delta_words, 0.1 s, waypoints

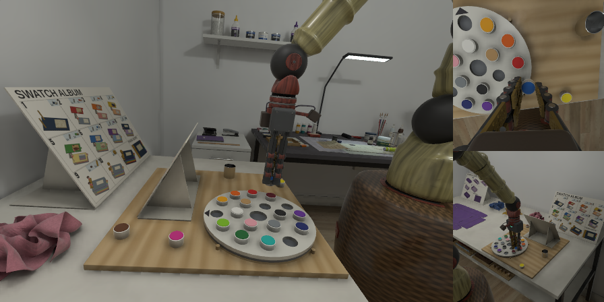R 137 212 534, -1 100 2, 7 -2 100, 26. Base. Camera 299, 2 28 96, 100 -8 0

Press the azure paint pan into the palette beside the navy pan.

R left 1 down 1 near 29 tipnear 1 close 9 B501500500
